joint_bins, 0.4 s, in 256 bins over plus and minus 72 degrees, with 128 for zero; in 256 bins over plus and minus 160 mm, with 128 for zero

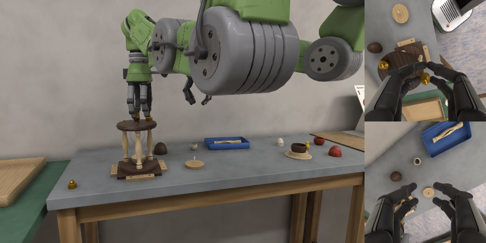R joints -2 15 73 24 121 148 -93, 592 -175 227, 0 1 -100, -82 -58 0, 32, tips 19 -24 146, 18 24 146, -18 24 146, -18 -23 146. L joints -11 -3 90 27 60 -148 31, 531 109 216, 0 0 -100, -76 65 0, 0, tips 19 10 143, 18 -5 142, -18 -17 146, -18 17 146. Torso joints 820. Base. Camera -131 440 334, 79 -58 -20, -60 -80 -1

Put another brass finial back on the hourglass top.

128 128 128 128 128 128 128 65 128 128 128 128 128 128 128 128 128 128 128 128 128 128 127 128 127 129 128 0 128 128 128 128 128 128 128 128 128 128 128 128 128 128 128 128
